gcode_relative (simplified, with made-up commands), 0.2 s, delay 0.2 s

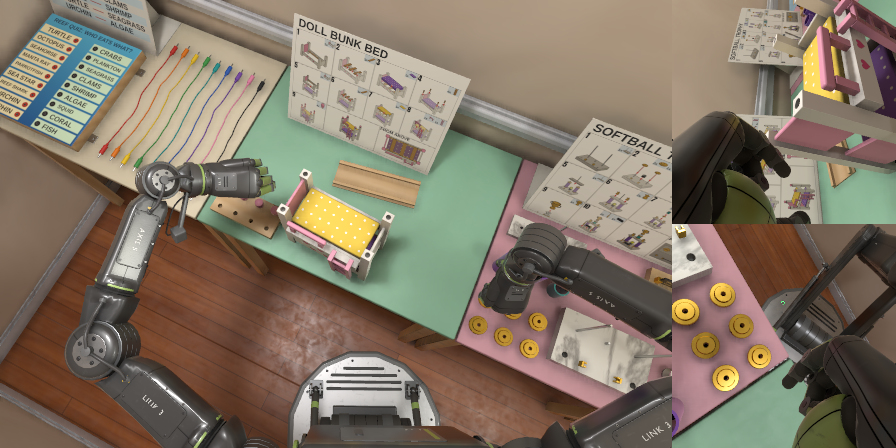R 371 -239 953, 42 -1 -91, -91 1 -42, 40, tips 15 9 124, 15 85 126, 6 44 74, -10 40 66, -21 39 60. L 578 256 976, 47 -27 -84, 16 96 -22, 20, tips 15 -21 124, 15 -69 125, 6 -43 73, -10 -40 66, -21 -39 59. Base. Camera 209 85 1829, 31 1 -95, 1 -100 -1

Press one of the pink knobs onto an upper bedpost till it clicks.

T1 G91 G1 X0.1 Y-0.4 Z-0.1 A0.0 B0.0 C0.0 S39.9
T2 G91 G1 X3.7 Y1.2 Z-42.8 A4.5 B9.3 C4.1 S20.2
T2 M100 (thumb) 0.0 0.9 1.1
T2 M100 (index) 0.1 -2.4 0.8
T2 M100 (ring) 0.2 0.0 1.1
